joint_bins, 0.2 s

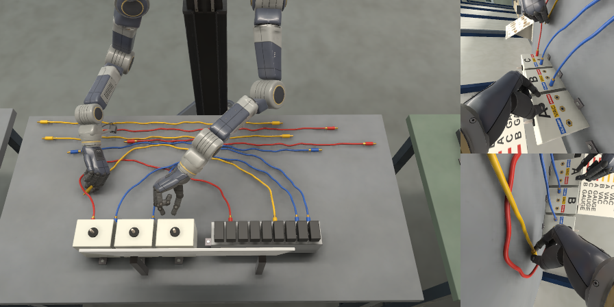R joints 80 22 -68 92 38 -41 -80, 559 -370 18, 57 -49 -66, 68 73 4, 0, tips 14 37 125, 17 59 126, 7 44 64, -10 42 57, -21 41 52. L joints -3 53 -41 58 44 -44 -73, 679 -95 114, 73 -3 -68, 0 100 -4, 7, tips 15 -31 124, 15 -63 126, 6 -44 74, -9 -40 66, -21 -39 59. Torso joints 608. Base. Camera 1076 81 1202, -47 1 -88, 1 100 0

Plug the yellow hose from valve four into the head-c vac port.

141 137 117 125 174 120 85 0 128 129 128 128 127 128 128 128 127 128 128 128 128 128 128 128 128 128 128 128 128 128 19 128 128 128 128 128 128 128 128 128 128 128 128 128 128 128 128 128 128 128
